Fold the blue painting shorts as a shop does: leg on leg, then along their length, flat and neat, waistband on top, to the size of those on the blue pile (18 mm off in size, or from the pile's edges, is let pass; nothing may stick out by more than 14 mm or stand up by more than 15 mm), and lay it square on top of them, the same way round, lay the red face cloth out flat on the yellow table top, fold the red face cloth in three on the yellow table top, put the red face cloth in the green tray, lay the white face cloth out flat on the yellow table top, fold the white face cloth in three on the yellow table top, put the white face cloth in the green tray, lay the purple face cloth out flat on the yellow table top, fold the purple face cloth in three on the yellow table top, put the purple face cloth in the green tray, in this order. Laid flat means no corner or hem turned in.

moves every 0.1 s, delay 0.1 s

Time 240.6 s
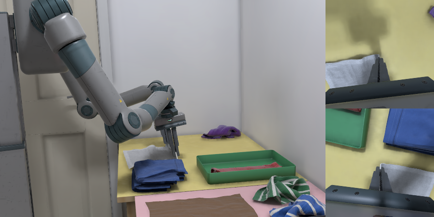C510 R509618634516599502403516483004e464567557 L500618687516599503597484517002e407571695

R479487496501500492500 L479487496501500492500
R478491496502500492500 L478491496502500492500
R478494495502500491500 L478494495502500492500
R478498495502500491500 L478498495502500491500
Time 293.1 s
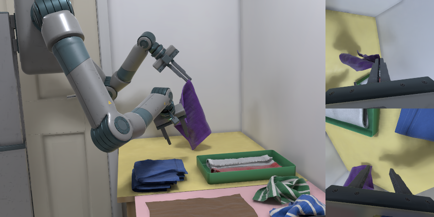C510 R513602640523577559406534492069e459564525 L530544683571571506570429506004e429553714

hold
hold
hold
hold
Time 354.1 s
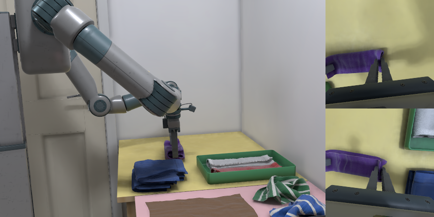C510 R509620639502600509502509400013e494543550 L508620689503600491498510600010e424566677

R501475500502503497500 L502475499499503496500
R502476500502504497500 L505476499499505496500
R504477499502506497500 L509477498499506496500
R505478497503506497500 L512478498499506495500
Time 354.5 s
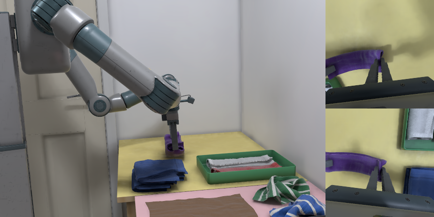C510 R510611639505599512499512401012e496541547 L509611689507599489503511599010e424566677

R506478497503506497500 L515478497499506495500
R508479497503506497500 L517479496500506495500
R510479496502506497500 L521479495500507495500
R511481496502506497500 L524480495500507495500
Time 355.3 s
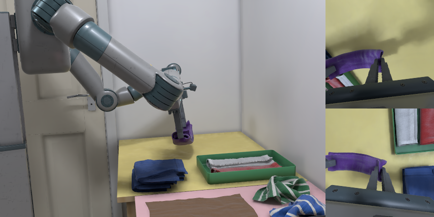C510 R516598637514598516486518403012e498537542 L523598685516598486518511598010e432561679

L512493497
R501496499
hold
R499499500
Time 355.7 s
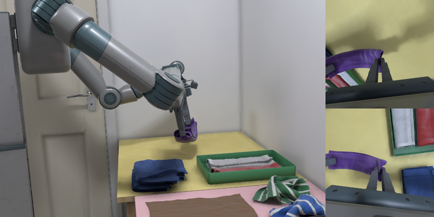C510 R518596636516597517484520403012e498536540 L528596684518597486521510597010e436559680

hold
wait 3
B502502494
B506506483
B511511471
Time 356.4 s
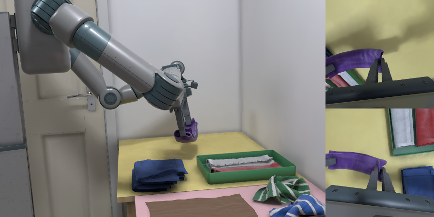C510 R519596635516597517482520404012e498536540 L529596683518597486522510597010e436559680

B515515460
B519519449
B522522440
B525524433
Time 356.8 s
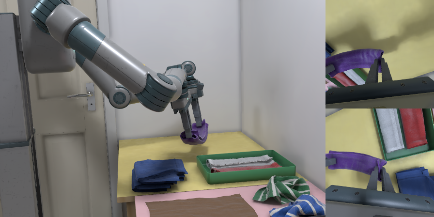C510 R526596625518597515470520407007e493536534 L542596672516597483535510593010e448559680

B527525428
B529526424
B530527422
B530527422
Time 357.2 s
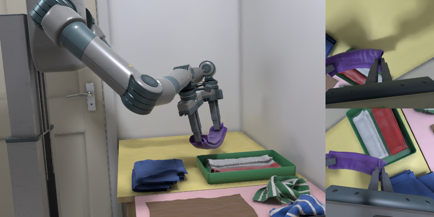C510 R534596606521597511451520415007e483536525 L560596648512597480554510583010e469559677

B529526424
B527525428
B524523434
B521521442
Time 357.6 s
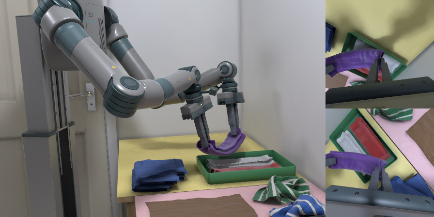C510 R538596586523597506433520428007e470536517 L573596621507597478571510569010e491559669

B518517451
B514514461
B510510473
B505506485
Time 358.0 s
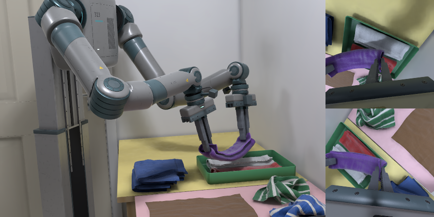C510 R538596573523597503424520438007e460536514 L577596603504597477580510559010e504559661

hold
hold
hold
hold
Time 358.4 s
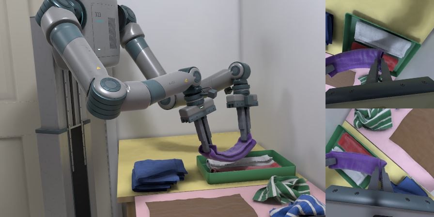C510 R537596572523597502423520439007e458536514 L577596602504597477581510558010e506559660

hold
hold
hold
hold
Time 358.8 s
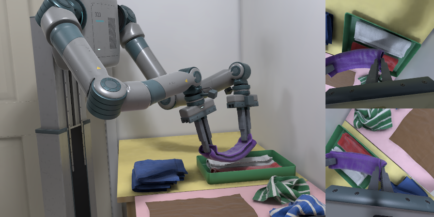C510 R538596572523597502423520439007e458536514 L577596601504597477581510558010e506559660

hold
hold
R501499507500503501500 L504499502500503499500
R503499514501506502500 L510499503501506498500
R506500524502511503500 L518500504502510496500
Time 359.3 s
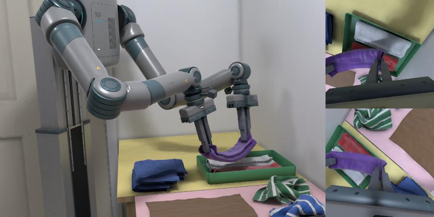C510 R538596572523597502422520440007e459536515 L577596601504597477582510557010e506559660

R508501530503515503500 L523500504503513495500
R509501534503517504500 L525501504504515494500
R509502533503518504500 L525502504504516493500
R509502530503518504500 L523502503503517493500
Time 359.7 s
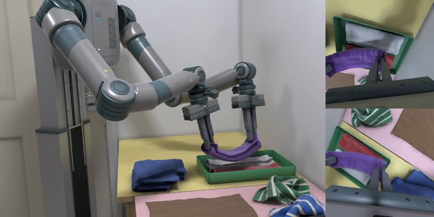C510 R540597581520598502414518453007e465539523 L585597602506598480589504545009e512555662

R509504527503518504500 L521503502503517493500
R510505524502517504500 L520504502503516494500
R510507522502516504500 L518507500503515495500
R510513519501514504500 L518513499502513496490
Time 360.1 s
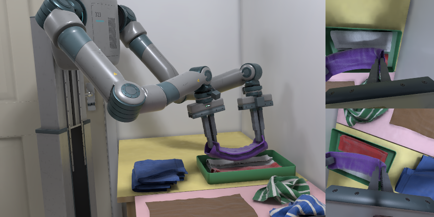C510 R544598590515599502405515472007e471542533 L592598603510598482596495527005e518552664

R510520517501512503500 L516520498501512497500
R508525512501509502500 L511525498500509498500
R505528508500507502500 L506527498500507499500
R502530503 L501529499
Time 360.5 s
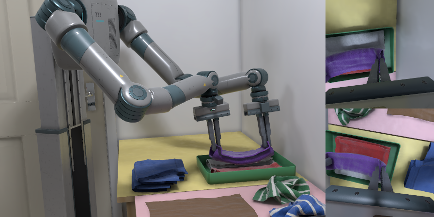C510 R548604596511599501402511487007e474545542 L598604602510598483599492513005e522548664

R500529502500502500500 L500529499
R499526500 L499525500
R498520500 L499520500
R499512500 L498512501
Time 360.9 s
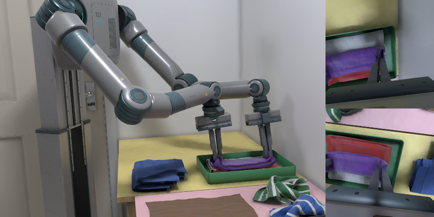C510 R549614597510600501401510490007e474548546 L599614602510598482599492510005e522548663

hold
hold
L499499500
hold
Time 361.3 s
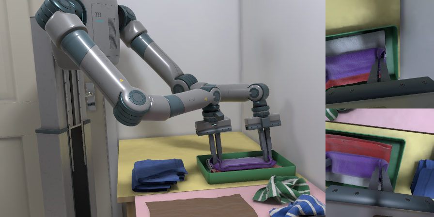C510 R549618597510599501401510490007e473549546 L599618602510598482599491510005e522548663

L499498500500501500500
hold
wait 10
R498498500500500500507 L500498500500500500510
R497497500500500500515 L501497500500500500517
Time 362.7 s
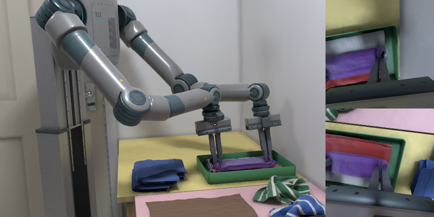C510 R549618597510599501401510490007e473549546 L599618602510598482599491509006e522548663

R496496499 L502496500
R495496499 L503496500
R494496499 L505496501
R492496499 L507495501
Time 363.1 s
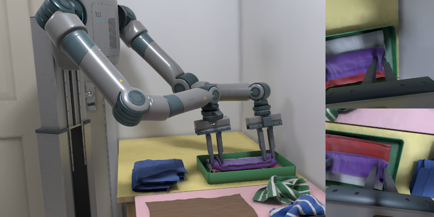C510 R548617596510599501401510490022e472549545 L600617601510598482599492509022e523547663

R490496499 L508494502
R489494499500501500503 L508493502500500499503
R490491500 L507491502
R492487500500500500505 L506486501500500500505
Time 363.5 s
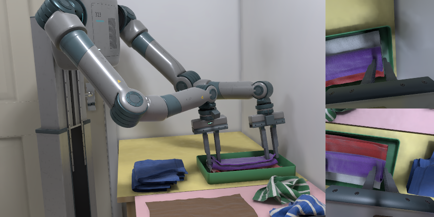C510 R545615596510599501401510491025e471549544 L603615602510598482599491509025e525545662

R495481500 L503480501
R497475500500500500520 L501474500500500500520
R501469500 L496469500
R505465501500500500529 L493465499500500500530
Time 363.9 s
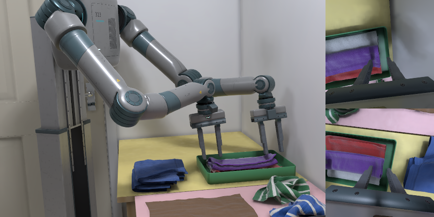C510 R543609596511599501401511491050e470548542 L604609602510598482599491509050e527544662

R509465502 L489465499
R511468502500500500522 L487468499500500500522
R511475502 L487475499
R509482501 L488483500
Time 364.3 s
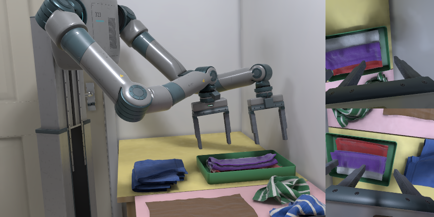C510 R547598596511599501401511491100e475544541 L601598602511598482599491510100e526545664

R506490501 L492490500
hold
hold
hold
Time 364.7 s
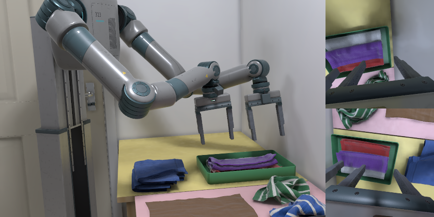C510 R549595597511599501401511491100e478542542 L599595601511598482599491510100e525546664

hold
B499499503
B495496511
B489491523
B483486536
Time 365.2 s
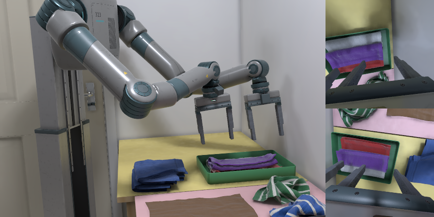C510 R549595599510599501401510489100e478542542 L599595605511598483599491512100e524546665

B478481547
B474477557
B471474565
L499499499 B469471571
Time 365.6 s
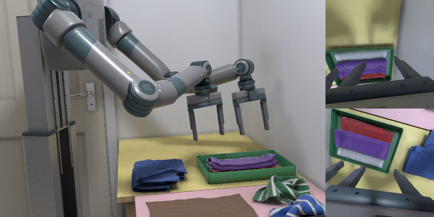C510 R541595615510599503404511474100e480542548 L590595629513598484596491526100e509546676

B467469576
B466469578
B466469578
B467469576
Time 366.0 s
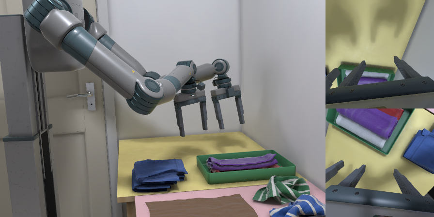C510 R527595637509599505412511453100e483542557 L572595661516598488588491547100e483546689

B468471572
B471474565
B475478557
B479481548
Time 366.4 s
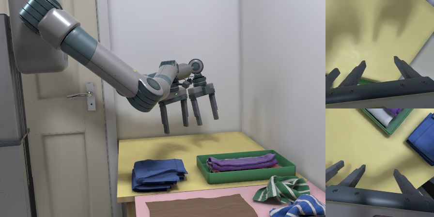C510 R510595654508599507424511436100e483542567 L548594686519598491576491564100e455546695

B484486537
B489491525
B495496512
hold
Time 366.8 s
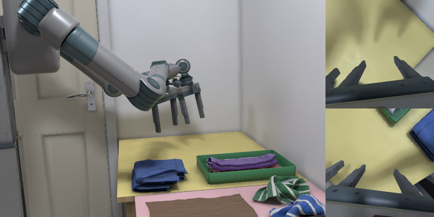C510 R501595660507599508431511429100e483542572 L536595696520598493569491572100e440546696

hold
hold
R498498499
hold
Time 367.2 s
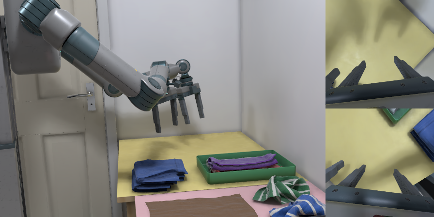C510 R502595661507599508431511429100e483542573 L536595697519598493569491572100e439546696

hold
hold
hold
hold
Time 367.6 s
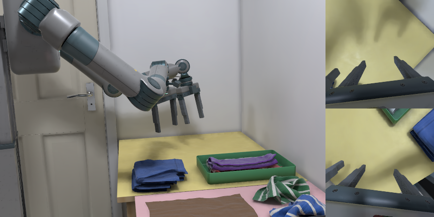C510 R501595660507599508431511429100e483542572 L536595697519598493569491572100e439546696

hold
hold
hold
hold
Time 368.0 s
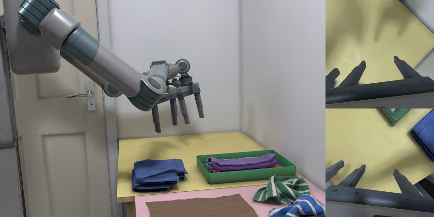C510 R501595660507599508431511429100e483542573 L536595697519598493569491572100e439546696

hold
hold
hold
hold
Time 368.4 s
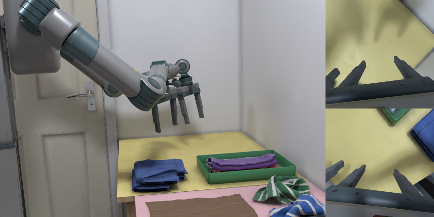C510 R501595660507599508431511429100e483542573 L536595697519598493569491572100e439546696

done
